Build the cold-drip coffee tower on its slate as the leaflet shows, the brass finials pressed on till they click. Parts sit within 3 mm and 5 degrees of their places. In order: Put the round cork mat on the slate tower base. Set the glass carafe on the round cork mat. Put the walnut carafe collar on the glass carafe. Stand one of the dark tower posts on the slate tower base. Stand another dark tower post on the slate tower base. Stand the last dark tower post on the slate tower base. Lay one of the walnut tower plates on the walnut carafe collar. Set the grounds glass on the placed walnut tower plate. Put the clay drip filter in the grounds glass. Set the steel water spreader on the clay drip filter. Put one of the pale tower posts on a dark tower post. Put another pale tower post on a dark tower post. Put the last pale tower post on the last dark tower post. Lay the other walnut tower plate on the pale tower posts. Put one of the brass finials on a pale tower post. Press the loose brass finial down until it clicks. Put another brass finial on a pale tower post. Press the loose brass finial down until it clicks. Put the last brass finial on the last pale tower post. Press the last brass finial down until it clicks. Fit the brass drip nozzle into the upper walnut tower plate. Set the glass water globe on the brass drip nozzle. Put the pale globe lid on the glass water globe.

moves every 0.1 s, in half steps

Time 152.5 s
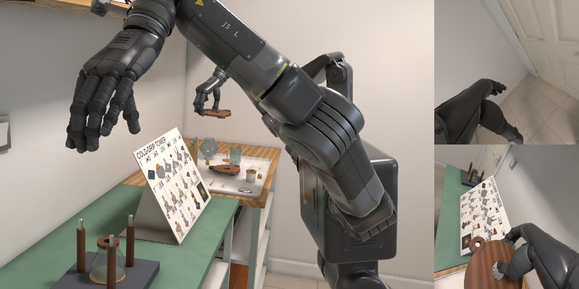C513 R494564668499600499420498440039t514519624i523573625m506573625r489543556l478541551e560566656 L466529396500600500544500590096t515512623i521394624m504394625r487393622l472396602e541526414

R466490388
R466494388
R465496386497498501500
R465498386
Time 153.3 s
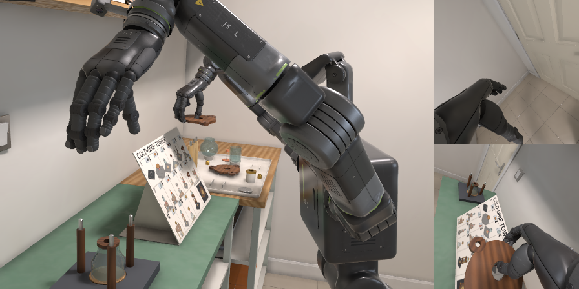C513 R479564623499600499421498439039t514519624i523573625m506573625r489543556l478541551e556565655 L466529396500600500544500590096t515512623i521394624m504394625r487393622l472396602e541526414

R466498388
R467498391
R468498389e454468476
R467498391
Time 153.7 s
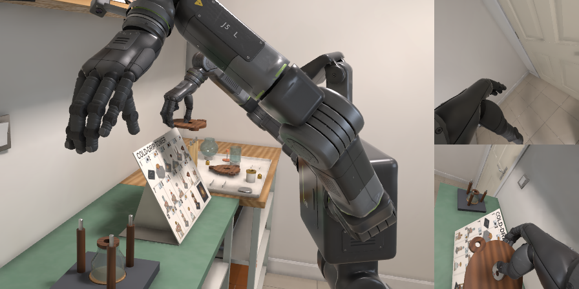C513 R472564600499600499421499439039t514519624i523573625m506573625r489543556l478541551e546560651 L465529396500600500544500590096t515512623i521394624m504394625r487393622l472396602e541526414

R467496391
R467496391
R467498391
R466498390e442470451
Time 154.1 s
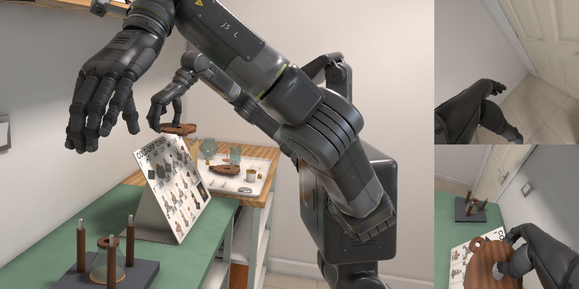C513 R464564578499600499421499439039t514519624i523573625m506573625r489543556l478541551e534554643 L465529396500600500544500590096t515512623i521394624m504394625r487393622l472396602e541526414

R467498391e442468445
R467496391499498502500e440470438
R467498393e443472433
R467498393e447472428
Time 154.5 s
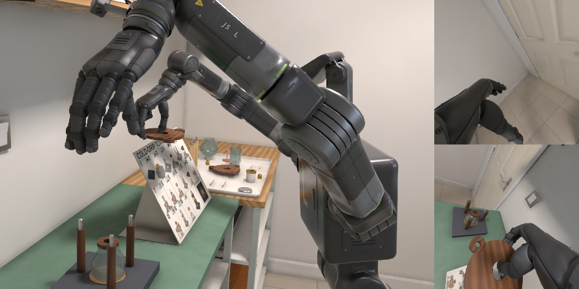C513 R457564555499600499422498438039t514519624i523573625m506573625r489543556l478541551e521547630 L465529395500600500544500590096t515512623i521394624m504394625r487393622l472396602e541526414

R467498393
R467496393
R468498395
R469498393e458482404
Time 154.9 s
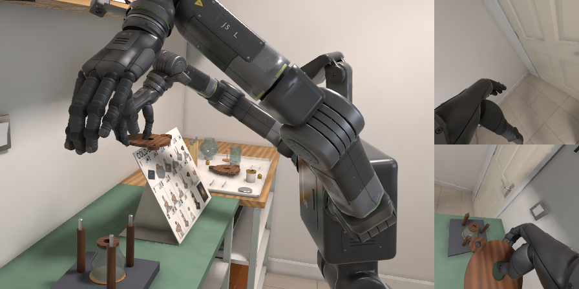C513 R450564533499600499422499438039t514519624i523573625m506572625r489543556l478541551e511543613 L465529395500600500544500590096t515512623i521394624m504394625r487393622l472396602e541526414

R467498391e463484397
R467498393e470488396
R467502393e474494391
R468510395e476502385
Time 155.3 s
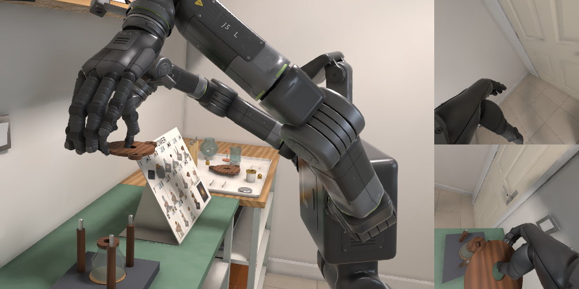C513 R442564510499600499422499438039t514519624i523573625m506573625r489543556l478541551e504540591 L465529395500600500544500590096t515512623i521394624m504394625r487393622l472396602e541526414

R467518397e482514386
R469534404e486524392
R473550416499498502500t501524494m500489497e491526406
R482572441e489536444
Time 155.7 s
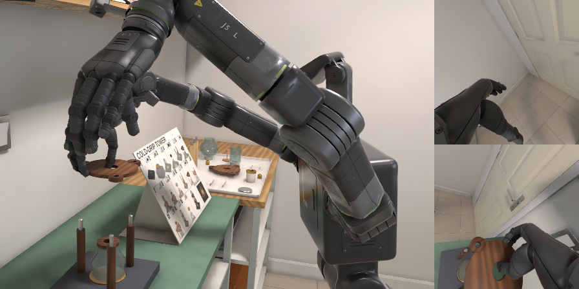C513 R436573490499600499422499437038t514519624i523573625m506573625r489543556l478541551e501544569 L465529395500600500544500590096t515512623i521394624m504394625r487393622l472396602e541526414

R492590471
R498598495
R500594504
R501578503
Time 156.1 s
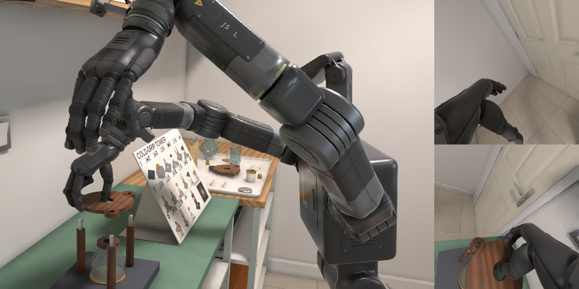C513 R435593488499600499422498437038t513520624i523573625m506573625r489543556l478541551e498553570 L465529396500600500544500590096t515512623i521394624m504394625r487393622l472396602e541526414

R502556501
R504532501e496512500
R504516501e500504500
R503504503
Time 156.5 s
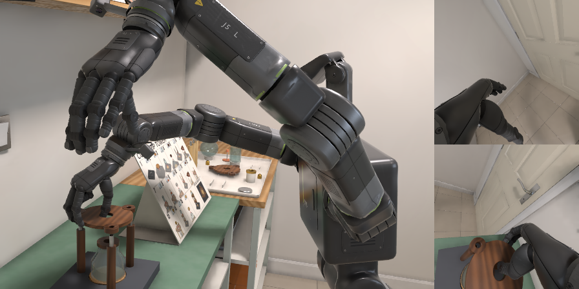C513 R435600488498600499422498437038t513520624i523573625m506573625r489543556l478541551e497556571 L466529395500600500544500590096t515512623i521394624m504394625r487393622l472396602e541526414

hold
hold
Rt504524494
hold
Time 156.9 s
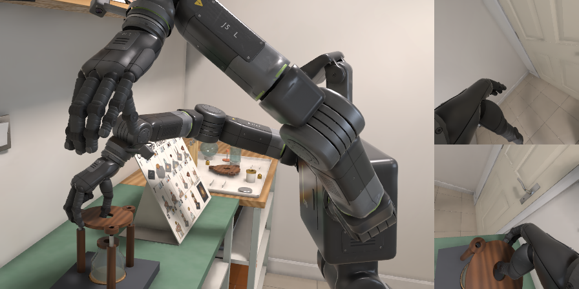C513 R435600488499600499422498437038t514520624i523573625m506573625r489543556l478541551e497557571 L465529395500600500544500590096t515512623i521394624m504394625r487393622l472396602e541526414

hold
hold
R503496503
R504498506
hold
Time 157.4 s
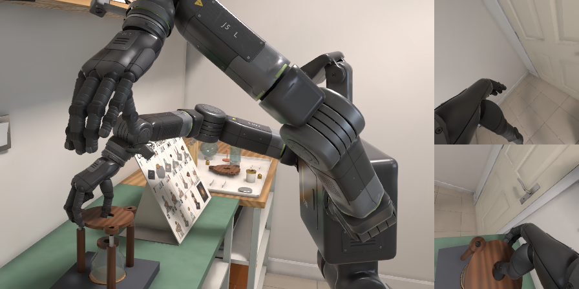C513 R435600488499600499422498437039t515519624i523573625m506573625r489543556l478541551e497557572 L465529395500600500544500590096t515512623i521394624m504394625r487393622l472396602e541526414

hold
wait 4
R503498503
R503502503500502500500
R504504501500504500500
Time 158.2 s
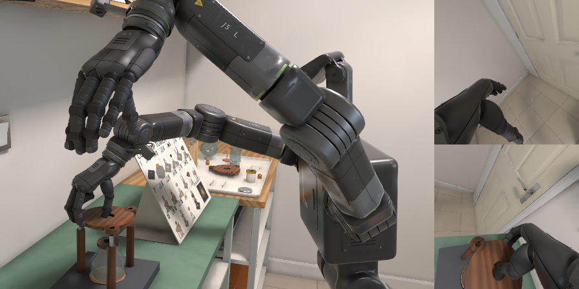C513 R435600488499600499422498438039t515519624i523573625m506573625r489543556l478541551e497557572 L465529395500600500544500590096t515512623i521394624m504394625r487393622l472396602e541526414

R504506501
R504506501
R503506503
R503506503
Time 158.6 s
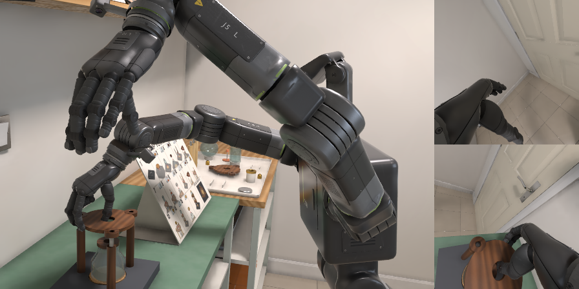C513 R435602488499600499421498439039t515519624i523573625m506572625r489543556l478541551e496557572 L465529395500600500544500590096t515512623i521394624m504394625r487393622l472396602e541526414

R501506503
R502508501
R502508501
R504508501
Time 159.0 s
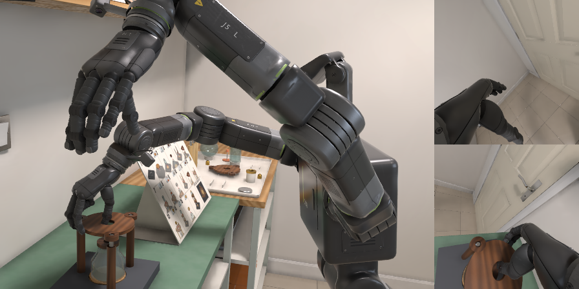C513 R435604488499600499421498439039t515519624i523573625m506572625r489543556l478541551e496558572 L465529395500600500544500590096t515512623i521394624m504394625r487393622l472396602e541526414

R503508503
R503508503t501524494
R501508503
R501506503
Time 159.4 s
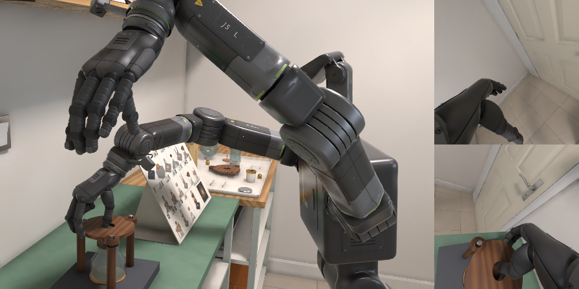C513 R435607488499600499421498439038t514519624i523573625m506573625r489543556l478541551e496560572 L465529395500600500544500590096t515512623i521394624m504394625r487393622l472396602e541526414

R501506503
R503506503
R503506503
hold
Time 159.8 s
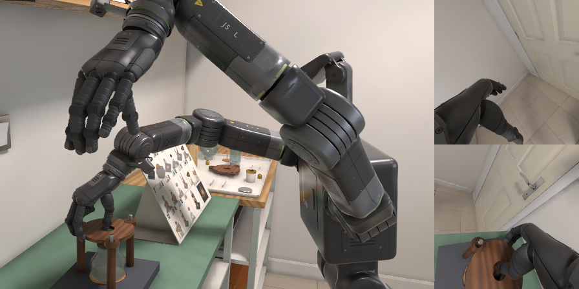C513 R435608488499600499421498439038t514519624i523573625m506573625r489543556l478541551e496560573 L465529395500600500544500590096t515512623i521394624m504394625r487393622l472396602e541526414

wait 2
Rt501512498i500494499m500494499
R502496501t501500500i500499500m500499500
Rt500499500i500501500m500501500
Rt500499500i500502500m500502500
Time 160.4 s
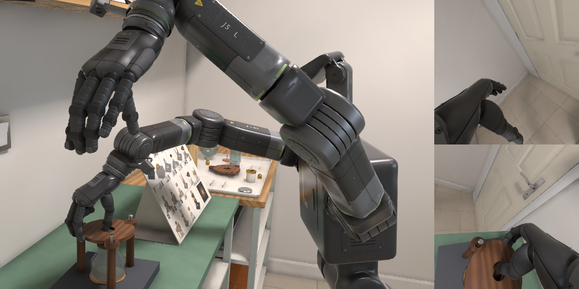C513 R435609488499600499421498439042t514517624i524574626m506573626r489543556l478541551e496561572 L465529395500600500544500590096t515512623i521394624m504394625r487393622l472396602e541526414

R503496503t500499500i500502500m500502500
Rt500498500i500503500m500503500
Rt500496500i500505500m500505500r500500503l500499502
Ri500504500r500499504l501498505
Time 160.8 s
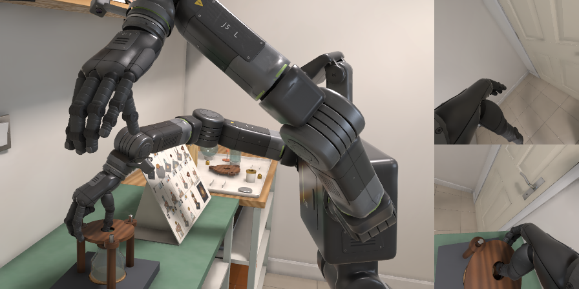C513 R435608488499600499421498439048t514515624i524578626m506577626r489543557l478541552e496560573 L465529395500600500544500590096t515512623i521394624m504394625r487393622l472396602e541526414

R502490501t501498500r500498507l500499504
R504478501
R506456507t501495500i500506500m500506500r500501503l500500502e505474498
R509440514t500492500i500508500m500508500r500500502
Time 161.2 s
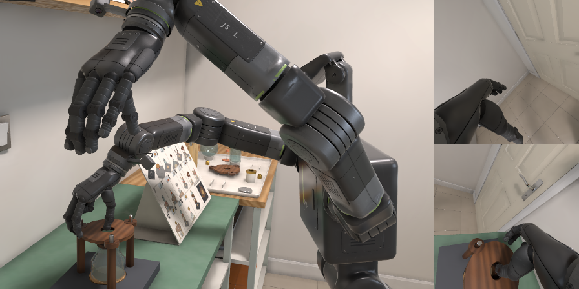C513 R436605489499600499421498439054t515512624i524581626m506581626r490541563l478540556e496558573 L465529395500600500544500590096t515512623i521394624m504394625r487393622l472396602e541526414

R526434534r500500502l501500502
R545444556r500499502l501500502
R556458576
R562476584
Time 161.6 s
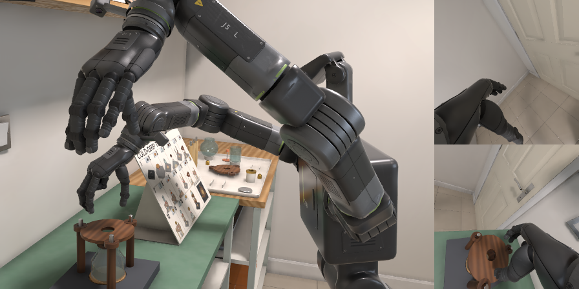C513 R443593498498600499421498439067t515506624i524588626m506588626r490540566l479540558e499551585 L465529395500600500544500590096t515512623i521394624m504394625r487393622l472396602e541526414

R567490588l500499501e524484597
R567498586e531486596
R567504586e536490594
R567508586e538504594
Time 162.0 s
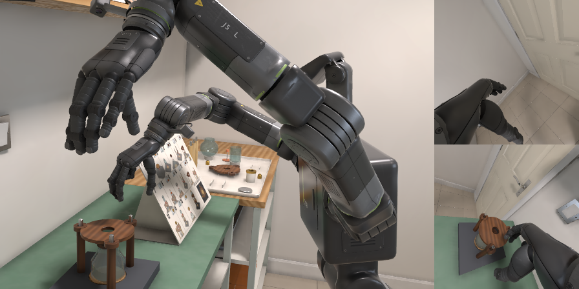C513 R456593516498600499421497439068t515505624i524588626m506588626r490540566l478539559e505548606 L465529395500600500544500590096t515512623i521394624m504394625r487393622l472396602e541526414

R561508580e538508584
R553506568
R540506552
R527502534501500498500
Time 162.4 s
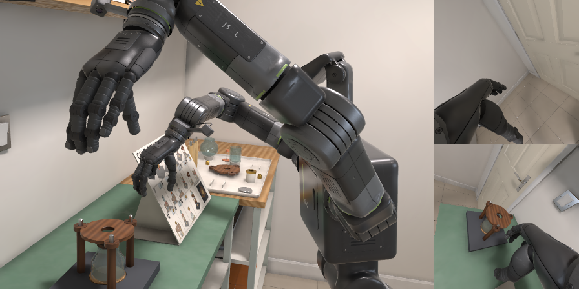C513 R467594530498600499421497439068t515505624i524588626m506588626r490540566l478539559e513550621 L466529395500600500544500590096t515512623i521394624m504394625r487393622l472396602e541526414

R518502520
R511500511
hold
hold
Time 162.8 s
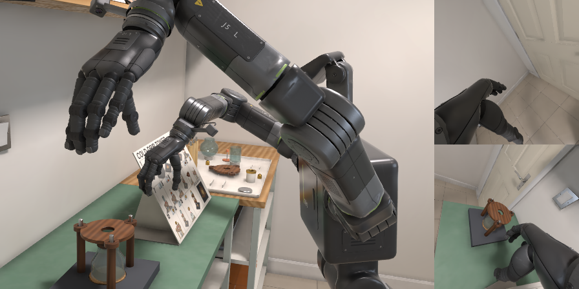C513 R469595532498600499421498439068t515505624i524588626m506588626r490540566l478539559e514550623 L465529395500600500544500590096t515512623i521394624m504394625r487393622l472396602e541526414

R501498503
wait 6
B500499500
B498496500
R501500503 B496490500
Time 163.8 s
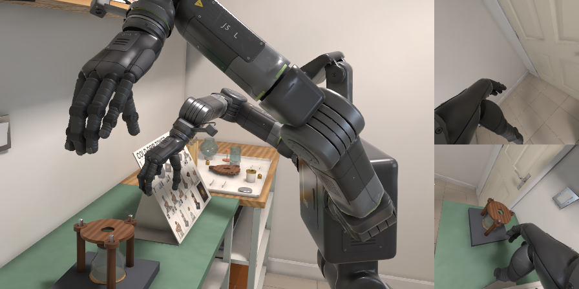C513 R469595533499600499421498439068t515505624i524588626m506588626r490540566l478539559e514550624 L466530396500600500544500590096t515512623i521394624m504394625r487393622l472396602e541526415

B493483500
B490476500
B488470500
B486465500
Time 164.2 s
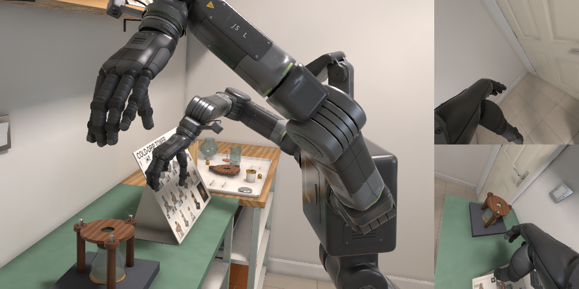C513 R473595544498600499421498439068t515505624i524588626m506588626r490540566l478539559e518550634 L470529407500600500544500590096t515512623i521394624m504394625r487393622l472396602e545526424

B483460500
B481455499
B480451499
R503496503 B478446500
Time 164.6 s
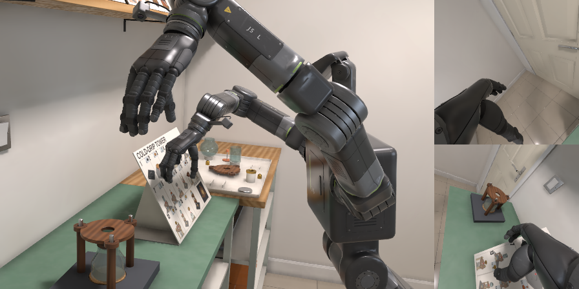C513 R481595564498600499421498439068t515505624i524588626m506588626r490540566l478539559e525550653 L477529427500600500544500590096t515512623i521394624m504394625r487393622l472396602e551526443

B476442500
B475439499
B474437499
B473435500
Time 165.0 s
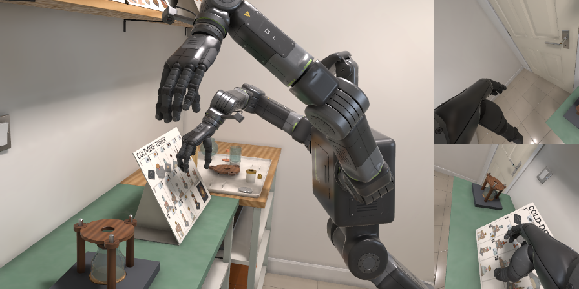C513 R490595591498600499421498439068t515505624i524588626m506588626r490540566l478539559e535550679 L487529454500600500544500590096t515512623i521394624m504394625r487393622l472396602e561526469

B472432500
B472431500
B471430499
B472431499
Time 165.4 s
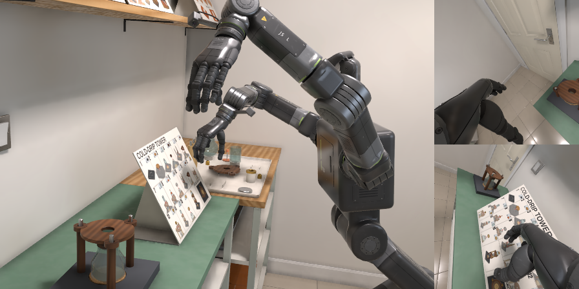C513 R501595621498600499421498439068t515505624i524588626m506588626r490540566l478539559e546550708 L497529484500600500544500590096t515512623i521394624m504394625r487393622l472396602e572526498

B472431499
B473433500
B473435500
B474438500
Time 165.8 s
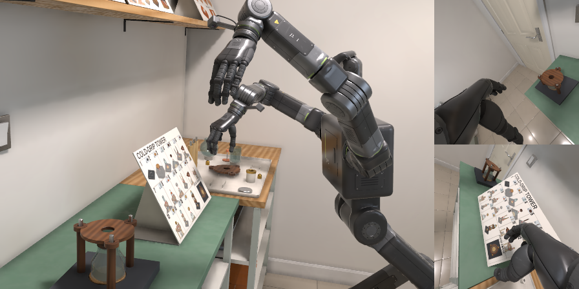C513 R512595650498600499421498439068t515505624i524588626m506588626r490540566l478539559e556550737 L508529513500600500544500590096t515512623i521394624m504394625r487393622l472396602e582526528

B475440500
B477443500
B479448499
B480452499
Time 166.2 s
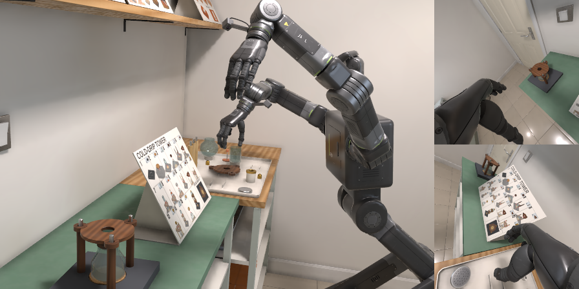C513 R521595674498600499421498439068t515505624i524588626m506588626r490540566l478539559e566550762 L517529537500600500544501590096t515512623i521394624m504394625r487393622l472396602e591526552

B482457500
B484461500
B487467500
L503498499 B489473500
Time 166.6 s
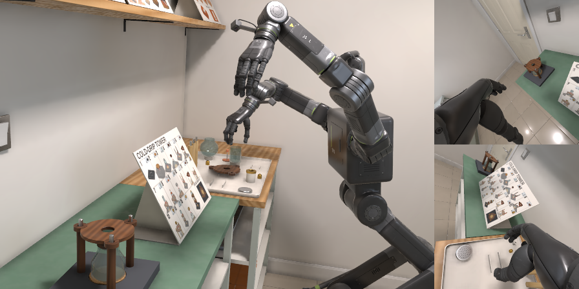C513 R527595690498600499421498439068t515505624i524588626m506588626r490540566l478539559e572550779 L523529554500600499544501590096t515512623i521394624m504394625r487393622l472396602e597526569

B492480500
B494485500
B496492500
hold
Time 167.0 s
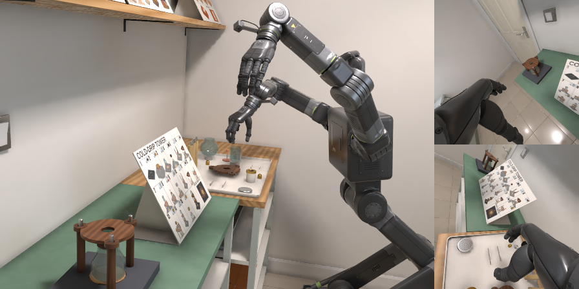C513 R529595696498600499421498439068t515505624i524588626m506588626r490540566l478539559e575550786 L525529559500600500544501590096t515512623i521394624m504394625r487393622l472396602e600526576

hold
hold
hold
hold
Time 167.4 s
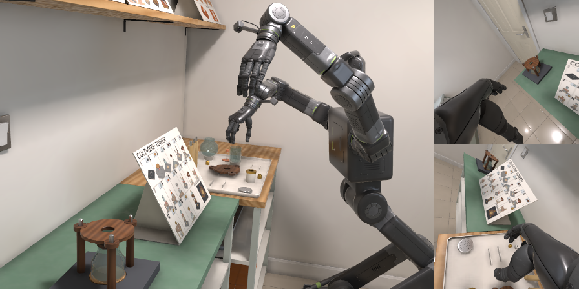C513 R529595695498600499421498439068t515505624i524588626m506588626r490540566l478539559e575550786 L524529558500600500544500590096t515512623i521394624m504394625r487393622l472396602e600526576

hold
hold
hold
R502500511
R502502527
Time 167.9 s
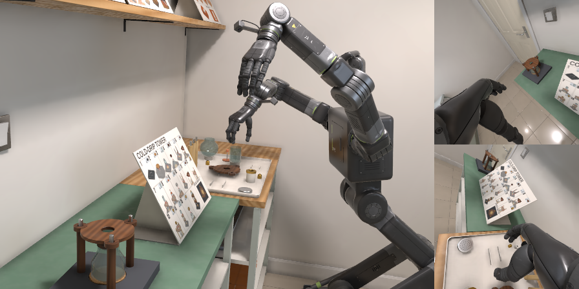C513 R529595695498600499421498439068t515505624i524588626m506588626r490540566l478539559e575550786 L525529558500600500544500590096t515512623i521394624m504394625r487393622l472396602e600526576

R504504551
R504506572
R502508593
R500510605e562530567
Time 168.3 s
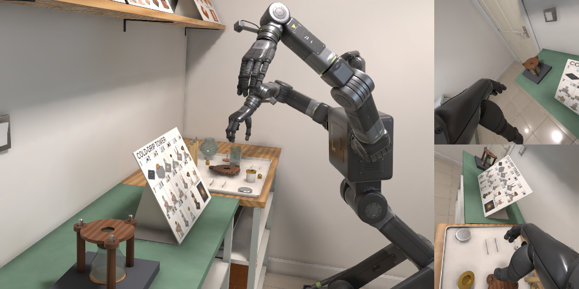C513 R529596709498600499421498439068t515505624i524588626m506588626r490540566l478539559e582555796 L525529558500600500544500590096t515512623i521394624m504394625r487393622l472396602e600526576

R502512610e569530566
R502512610
R503512608
R502514610
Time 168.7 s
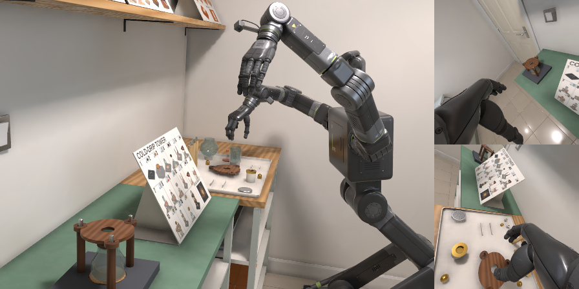C513 R529599732498600499421498439068t515505624i524588626m506588626r490540566l478539559e597562809 L525529558500600500544500590096t515512623i521394624m504394625r487393622l472396602e600526576

R502512610
R501514608
R502520606
R501528601
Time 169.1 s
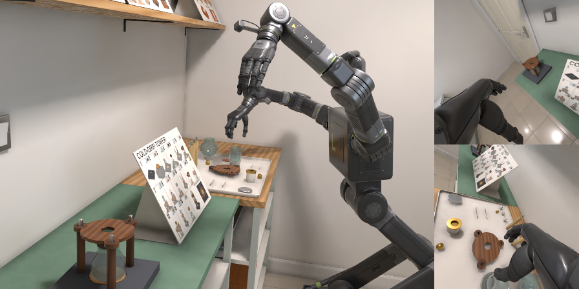C513 R529603754498600499421498439068t515505624i524588626m506588626r490540566l478539559e610569816 L525529558500600500544500590096t515512623i521394624m504394625r487393622l472396602e600526576

R503538587
R502546565
R503542537
R502532516
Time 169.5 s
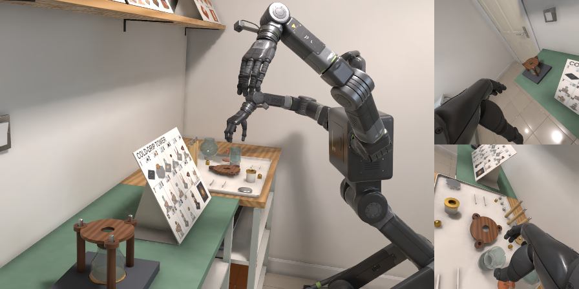C513 R529612768499600499421498439068t515505624i524588626m506588626r490540566l478539559e618573818 L525529559500600500544500590096t515512623i521394624m504394625r487393622l472396602e600526576

R500520504
R502510501
hold
R503500499
